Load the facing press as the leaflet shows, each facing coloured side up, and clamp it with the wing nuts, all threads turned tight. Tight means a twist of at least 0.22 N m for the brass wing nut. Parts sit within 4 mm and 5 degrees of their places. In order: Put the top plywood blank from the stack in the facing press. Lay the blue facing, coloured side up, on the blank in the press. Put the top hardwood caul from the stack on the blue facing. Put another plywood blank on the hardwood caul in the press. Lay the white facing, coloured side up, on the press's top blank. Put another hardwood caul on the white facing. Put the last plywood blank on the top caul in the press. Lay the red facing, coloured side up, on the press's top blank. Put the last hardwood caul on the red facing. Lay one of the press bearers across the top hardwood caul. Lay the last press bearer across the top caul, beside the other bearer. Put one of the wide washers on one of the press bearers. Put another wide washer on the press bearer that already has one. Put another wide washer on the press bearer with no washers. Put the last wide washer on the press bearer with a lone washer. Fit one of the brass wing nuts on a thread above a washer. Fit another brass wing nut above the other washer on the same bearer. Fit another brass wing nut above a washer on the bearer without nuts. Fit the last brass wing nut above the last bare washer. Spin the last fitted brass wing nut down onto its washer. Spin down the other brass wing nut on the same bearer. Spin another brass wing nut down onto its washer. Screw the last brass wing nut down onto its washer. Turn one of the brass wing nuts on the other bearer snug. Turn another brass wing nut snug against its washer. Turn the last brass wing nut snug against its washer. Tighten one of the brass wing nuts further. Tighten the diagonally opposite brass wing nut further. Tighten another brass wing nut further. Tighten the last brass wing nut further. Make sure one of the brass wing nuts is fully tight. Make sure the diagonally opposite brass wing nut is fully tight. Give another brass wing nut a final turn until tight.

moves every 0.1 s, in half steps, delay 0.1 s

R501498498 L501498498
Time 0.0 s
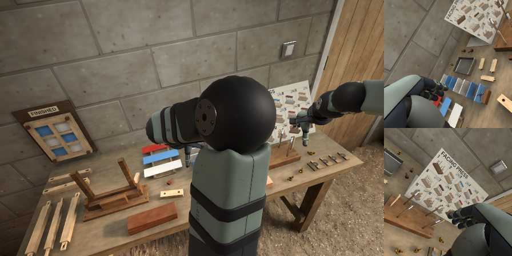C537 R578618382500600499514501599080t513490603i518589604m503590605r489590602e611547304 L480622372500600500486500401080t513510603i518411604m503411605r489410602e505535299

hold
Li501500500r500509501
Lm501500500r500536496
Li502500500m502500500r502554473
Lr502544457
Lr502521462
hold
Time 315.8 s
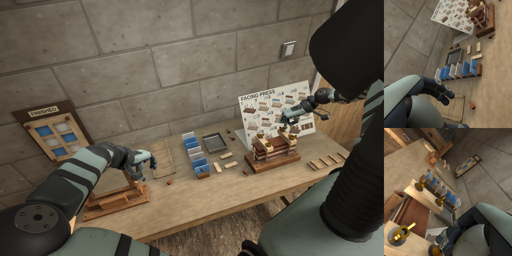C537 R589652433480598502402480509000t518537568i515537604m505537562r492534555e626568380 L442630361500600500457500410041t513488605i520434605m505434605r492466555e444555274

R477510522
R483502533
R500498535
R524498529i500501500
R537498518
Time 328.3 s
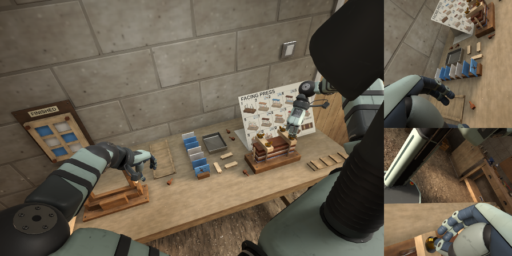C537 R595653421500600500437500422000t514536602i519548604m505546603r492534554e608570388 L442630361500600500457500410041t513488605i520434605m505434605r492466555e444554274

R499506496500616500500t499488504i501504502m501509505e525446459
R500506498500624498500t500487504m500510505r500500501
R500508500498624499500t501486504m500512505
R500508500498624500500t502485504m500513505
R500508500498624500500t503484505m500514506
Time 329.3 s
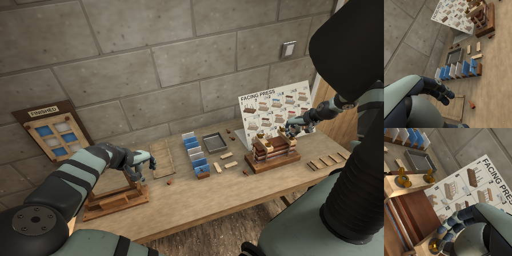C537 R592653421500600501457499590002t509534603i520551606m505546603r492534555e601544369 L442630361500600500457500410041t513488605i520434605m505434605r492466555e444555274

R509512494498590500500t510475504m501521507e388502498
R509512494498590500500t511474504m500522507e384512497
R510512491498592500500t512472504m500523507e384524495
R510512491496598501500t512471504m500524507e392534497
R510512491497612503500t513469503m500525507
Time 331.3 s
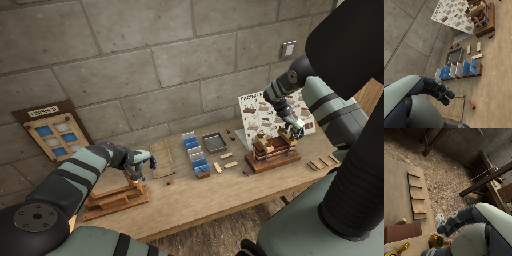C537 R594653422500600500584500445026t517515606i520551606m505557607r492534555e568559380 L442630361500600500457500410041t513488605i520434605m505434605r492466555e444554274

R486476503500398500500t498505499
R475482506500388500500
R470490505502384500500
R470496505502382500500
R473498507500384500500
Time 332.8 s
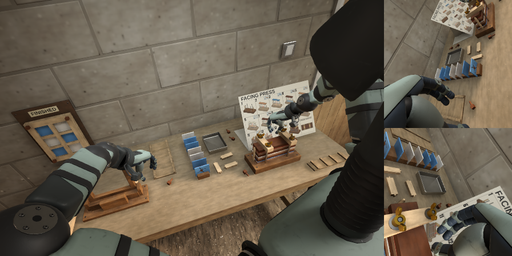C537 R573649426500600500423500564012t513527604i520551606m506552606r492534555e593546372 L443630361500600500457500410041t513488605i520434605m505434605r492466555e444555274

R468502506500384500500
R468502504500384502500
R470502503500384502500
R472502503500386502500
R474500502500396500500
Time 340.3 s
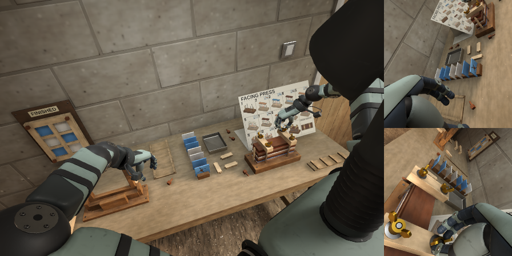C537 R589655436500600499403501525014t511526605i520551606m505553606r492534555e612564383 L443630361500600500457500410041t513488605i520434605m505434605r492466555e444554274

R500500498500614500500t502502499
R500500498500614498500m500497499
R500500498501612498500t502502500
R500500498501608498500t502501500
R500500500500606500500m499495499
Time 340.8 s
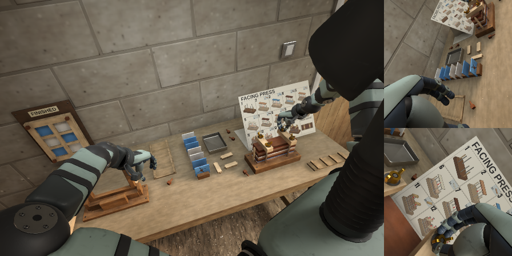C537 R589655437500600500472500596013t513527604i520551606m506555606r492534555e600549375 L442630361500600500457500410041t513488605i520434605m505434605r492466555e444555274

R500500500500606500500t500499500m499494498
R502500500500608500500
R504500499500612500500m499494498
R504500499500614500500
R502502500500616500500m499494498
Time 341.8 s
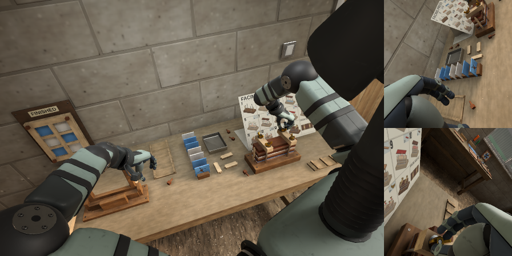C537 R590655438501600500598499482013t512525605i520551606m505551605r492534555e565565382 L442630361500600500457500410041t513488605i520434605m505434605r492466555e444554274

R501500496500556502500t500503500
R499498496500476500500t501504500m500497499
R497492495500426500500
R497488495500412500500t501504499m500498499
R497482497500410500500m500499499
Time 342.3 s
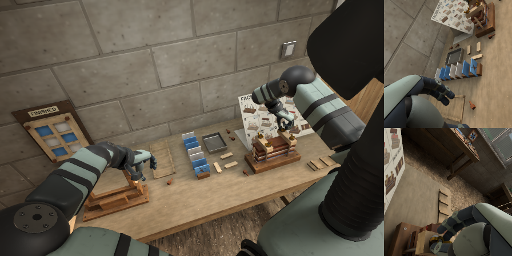C537 R589654438500600500598500478011t513526605i520551606m505549605r492534555e566569385 L442630361500600500457500410041t513488605i520434605m505434605r492466555e444554274

R498478499500410500500
R494476493500406500500t499499500m500502501
R488476482500398500500t499498500m500503501
R482482476500392500500
R479490474500390500500
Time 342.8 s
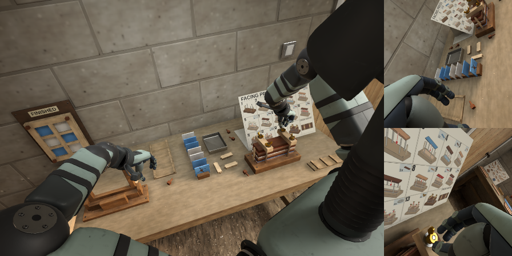C537 R587649435500600499579500562010t513528604i520551606m505551605r492534555e570551373 L442630361500600500457500410041t513488605i520434605m505434605r492466555e444555274

R480498476500388500500
R480500478500388500500
R480500478500390500500
R480498478500390500500
R480498476500388502500
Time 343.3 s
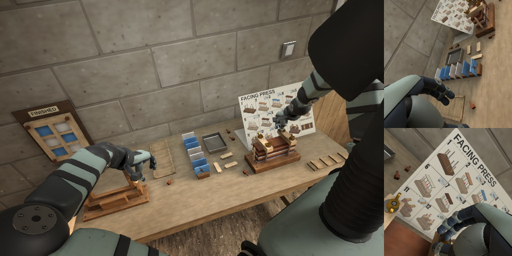C537 R581649429501600499490501599011t512527604i520551606m505551605r492534555e589541366 L442630361500600500457500410041t513488605i520434605m505434605r492466555e444555274

R480498476500388502500
R478500477500388500500
R478502477500388500500
R478502477500388500500
R480502476500390500500
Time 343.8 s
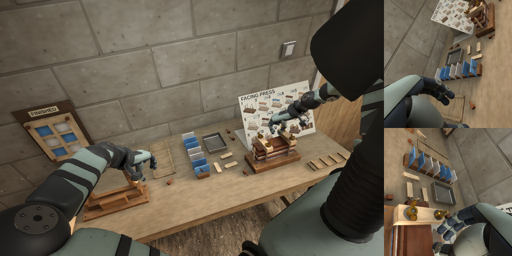C537 R575649423500600500410500543011t512527604i520551606m505551605r492534555e609547370 L442630361500600500457500410041t513488605i520434605m505434605r492466555e444555274

R479502474500390500500
R477502473500390500500
R477502475500388500500
R479504474500388500500
R479504472500390500500
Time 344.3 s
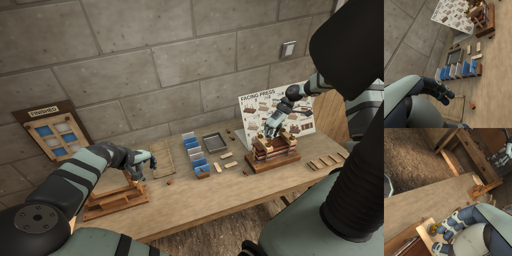C537 R570650417500600500416501446012t512527604i520551606m505551605r492534555e603556381 L442630361500600500457500410041t513488605i520434605m505434605r492466555e444555274

R479502472500392500500
R485502479498422500500
R493500489498466500500
R501500496500494500500
hold
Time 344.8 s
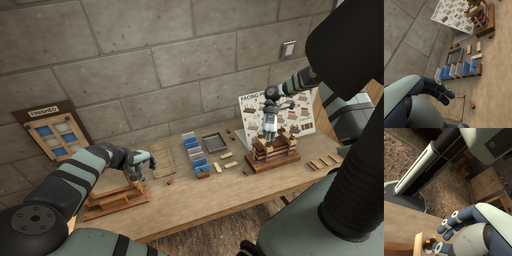C537 R566650413500600499467500405012t512527604i520551606m505551605r492534555e587562386 L442630361500600500457500410041t513488605i520434605m505434605r492466555e444554274

hold
R500508498500498500500
R498524499500496500500
R498526499500528500500
R501516498502576500500
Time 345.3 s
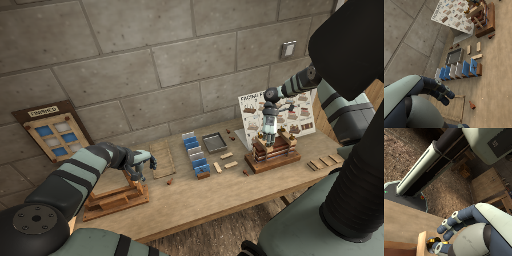C537 R566654413501600500467500406012t512527604i520551606m505552605r492534555e586564387 L442630361500600500457500410041t513488605i520434605m505434605r492466555e444555274

R503504495502606500500
R502500493500616502500
R501500496500616502500m500498500
R499500496500616500500t502502500m500497500
R497500497500614500500
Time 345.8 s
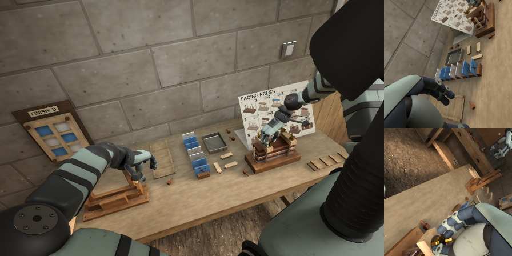C537 R566655412500600500403500475014t511526604i520551606m506554606r492534555e599555381 L443630361500600500457500410041t513488605i520434605m505434605r492466555e444555274

R497498497500614500500t503502500
R499498496500614500500m500497499
R499500496500614500500t504502500
R500500498502606500500
R500500498501594498500t503502500m499495498
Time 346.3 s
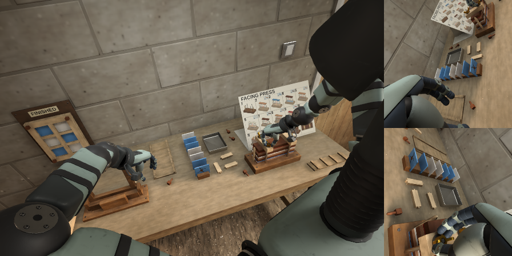C537 R565655412500600500430500571013t512527605i520551606m506554606r492534555e599545370 L442630361500600500457500410041t513488605i520434605m505434605r492466555e444555274

R500500498500588498500
R500500500500584500500m499494498
R500500500502582500500m499493497e369510462
R502500500500586500500e407516473
R502500501500600500500t500500499m499493497e431522486
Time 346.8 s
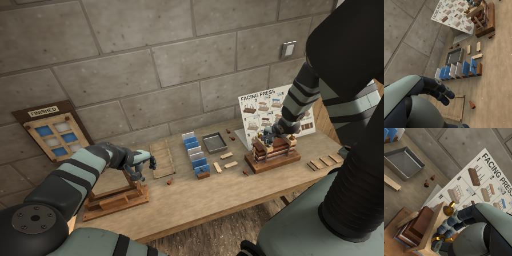C537 R564655413500600500501500600012t514528605i520551606m505554606r492534555e569542361 L442630361500600500457500410041t513488605i520434605m505434605r492466555e444554274

R502500501500612500500t499499500
R502500501500616498500t498499500m500493497
R502500500500616498500
R503500497500618500500t498500500
R503502497500618502500
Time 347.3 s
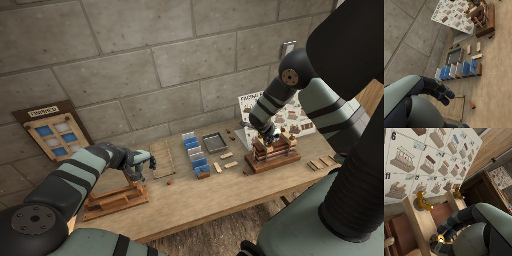C537 R564655414500600500585500552012t513526605i520551606m505551605r492534555e554549360 L442630361500600500457500410041t513488605i520434605m505434605r492466555e444554274

R503502497500616502500
R503500497498616500500t499502500
R503500497498616500500t499502499
R503500495500616502500m499495498
R501500496500616502500t500503499
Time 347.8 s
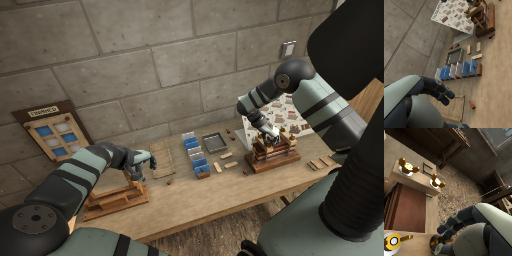C537 R565655414500600500587500451013t511525605i520551606m505551605r492534555e557560374 L442630361500600500457500410041t513488605i520434605m505434605r492466555e444554274

R501500496498590500500t501503499
R500498498498516500500t502504499m500495498
R498496499500448500500
R495492497502416500500m500496498
R497486497500412500500t502504499
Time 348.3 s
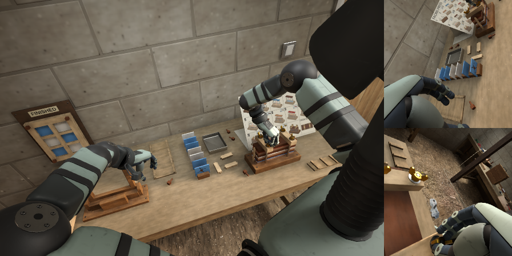C537 R565655414500600500574500433012t512526604i520551606m505550605r492534555e563564381 L442630361500600500457500410041t513488605i520434605m505434605r492466555e444554274

R500480498500412500500m499497499
R506476501500408500500t500500501
R526476504500400500500t499498501m500501501
R541480509500390500500m501504502
R547488509500386500500m501504501
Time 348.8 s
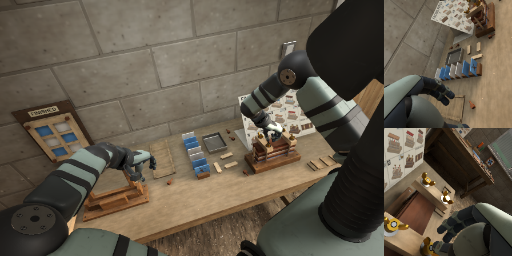C537 R568650415500600500599500513009t513528604i520551606m505548604r492534555e556552365 L442630361500600500457500410041t513488605i520434605m505434605r492466555e444554274

R547494509500386500500
R547498509500386500500m500501500
R546502510500388500500e579470502
R541504509500400500500e568480508
R537504508500410500500e557492513
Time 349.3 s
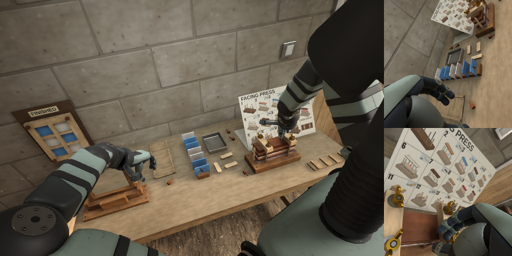C537 R579649417500600499540501592011t512527604i520551606m505552605r492534555e569541359 L442630361500600500457500410041t513488605i520434605m505434605r492466555e444555274

R533504508500414500500e561500524
R532504507500414502500e567512537
R535504508500414502500e563522547
R537504510502404501500e586532549
R540504511502396501500e603538545
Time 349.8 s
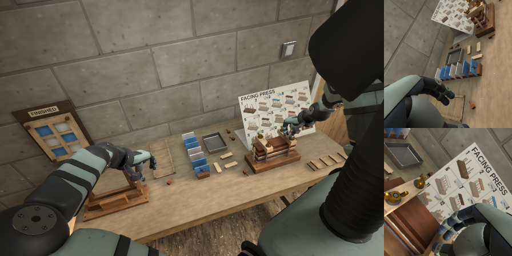C537 R589650419500600499463501593011t512527604i520551606m505552605r492534555e586541366 L442630361500600500457500410041t513488605i520434605m505434605r492466555e444555274

R530502505502424501500e577530529
R515500501502466500500
hold
hold
R497498497500500500500
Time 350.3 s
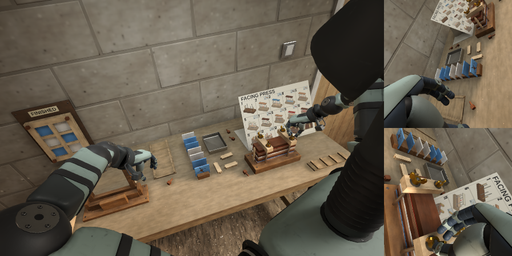C537 R594651421500600501427500568011t512527604i520551606m505552605r492534555e600547372 L443630361500600500457500410041t513488605i520434605m505434605r492466555e444555274

hold
R504502499500496500500
R504512499498488500500
R500518500498502500500
R498516499500548500500
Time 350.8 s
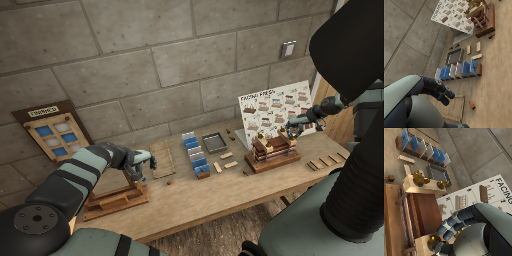C537 R594653420500600499424500565011t512527604i520551606m505552605r492534555e601548373 L442630361500600500457500410041t513488605i520434605m505434605r492466555e444555274

R498508499500588500500
R499500496500600500500
R501498496500596498500e396484480
R501500498500592498500t501500500e388496480
R502500500500592500500m499496499e407500479
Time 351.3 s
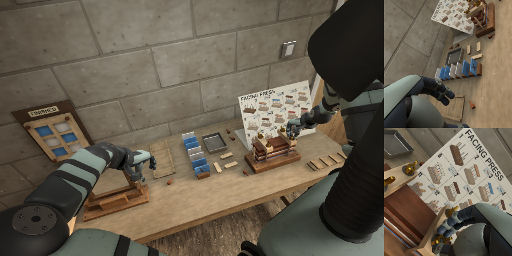C537 R593654421500600499490501600014t511527605i520551606m506555606r492534555e586545370 L442630361500600500457500410041t513488605i520434605m505434605r492466555e444555274

R504500501500594500500m499495499e430506482
R506500501500600500500t502501500m499494499e425518489
R508500500500608498500m499494498
R506500499500614498500t502502500m499494498
R506500499500616500500m499494497
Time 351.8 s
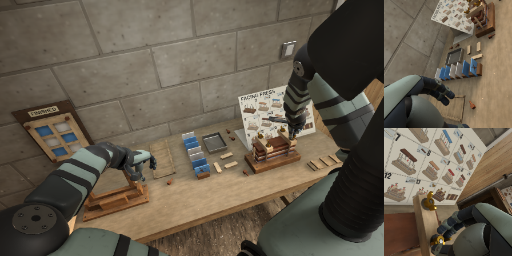C537 R593654422500600500572500570014t512525605i520551606m505554606r492534555e564547366 L442630361500600500457500410041t513488605i520434605m505434605r492466555e444554274

R507500496500614500500t502503499
R507500496498614500500t503503499m499493497
R507500494498616500500t503504499
R505500495498616500500
R505500495499614502500t504505499m500493497
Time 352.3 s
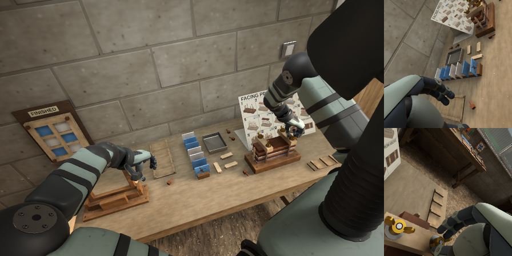C537 R594655423500600500597500474015t511524605i520551606m505553606r492534555e562556374 L442630361500600500457500410041t513488605i520434605m505434605r492466555e444554274

R502500493500614502500t504506499
R502500493500614500500
R501498496498584500500t505507499
R500498498499508502500t505508499m498493497
R498496499500442500500t506509498
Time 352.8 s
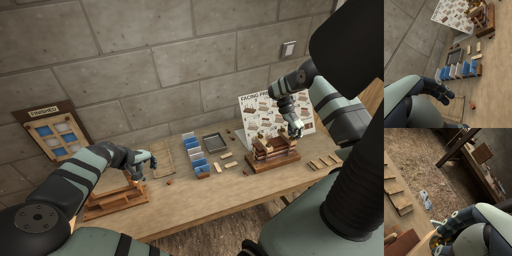C537 R595655422500600499543500410015t510524605i520551606m506552606r492534555e578565387 L443630361500600500457500410041t513488605i520434605m505434605r492466555e444554274

R497490497502416500500t506508498m498493497
R498484499502412500500m499493497
R500478498500412500500t503506498m500494497
R496476499500408500500
R482476502500398500500t498498501m501500500
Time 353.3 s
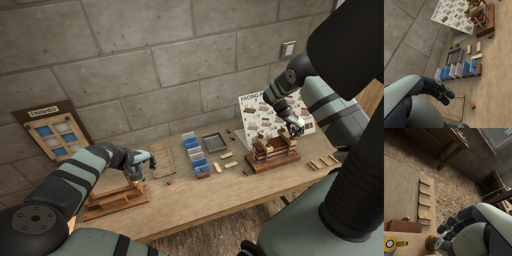C537 R594651422500600500594500465004t516532603i520551606m504546603r492534555e566558377 L442630361500600500457500410041t513488605i520434605m505434605r492466555e444554274

R468480506500390500500t496495502m501505503e453464433
R462488505500386500500m501506503
R463494507500384500500t498497501
R463498507500384500500t499498500e498476466
R465500508500384502500e518478481
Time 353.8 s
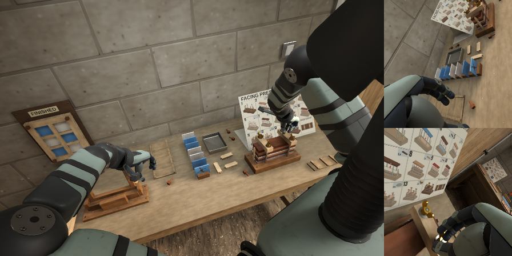C537 R585648424500600499579500562010t513528605i520551606m506551605r492534555e557548361 L442630361500600500457500410041t513488605i520434605m505434605r492466555e444554274

R463500507500384502500e549474500
R463500507500386502500
R465502508500388502500
R467504508500388502500
R465502508500386502500
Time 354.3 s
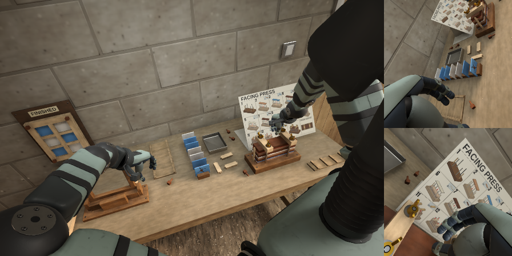C537 R574649425500600499486501599012t513527605i520551606m506551605r492534555e572542362 L442630361500600500457500410041t513488605i520434605m505434605r492466555e444555274

R463502509502386501500
R461504509502384501500
R461504507500382500500
R461502507500382500500
R468502504500398502500
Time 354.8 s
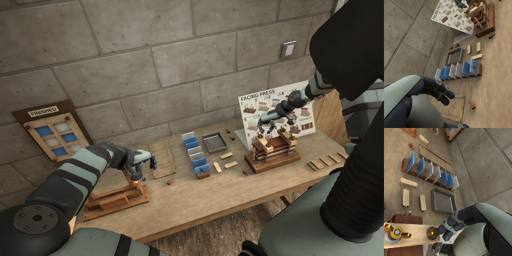C537 R564650428500600499407501537012t513527605i520551606m506551605r492534555e592549375 L442630361500600500457500410041t513488605i520434605m505434605r492466555e444555274

R484502500500440502500
hold
hold
hold
hold
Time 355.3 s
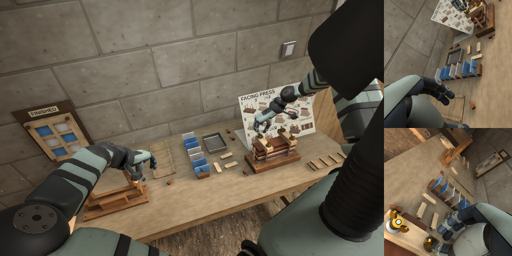C537 R561650428500600499400500500012t513527605i520551606m506551605r492534555e593557382 L442630361500600500457500410041t513488605i520434605m505434605r492466555e444554274

hold
R500500502
hold
hold
R501514498502492500500
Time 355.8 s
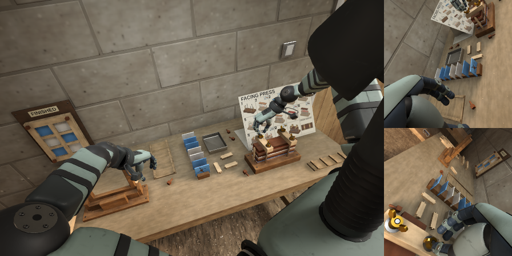C537 R561650429500600499400500500012t513527605i520551606m506551605r492534555e593557382 L442630361500600500457500410041t513488605i520434605m505434605r492466555e444555274

R500526498
R500526498500534500500
R498514499500582500500
R499502494500606500500
R501498494501610498500
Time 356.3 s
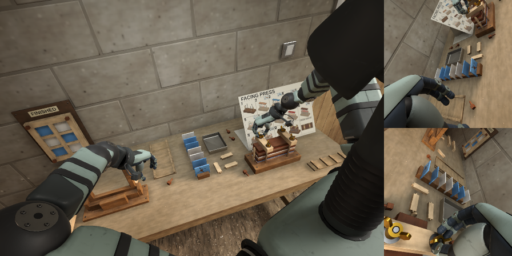C537 R560655429500600500406500534014t512526605i520551606m506553606r492534555e592556381 L442630361500600500457500410041t513488605i520434605m505434605r492466555e444554274

R501500498500610498500m499497499
R500502500500608500500t503502500
R502502501500604500500t504502500m498494498
R504500501502602500500m498493498
R504500501500606500500t505503500
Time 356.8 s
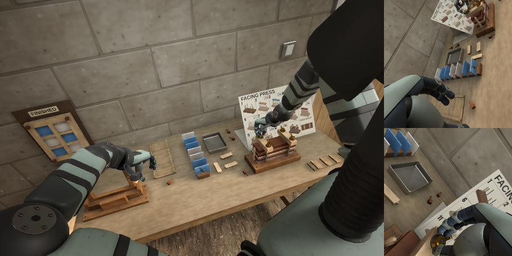C537 R560655429500600500476500597015t510526605i520551606m506555606r492534555e575547370 L442630361500600500457500410041t513488605i520434605m505434605r492466555e444554274

R504500501500612500500m499492497
R506502501500614500500
R506502501500614500500t504504499m499492497
R506500501500614500500t505504499m499491497
R506500499498616500500m499491497
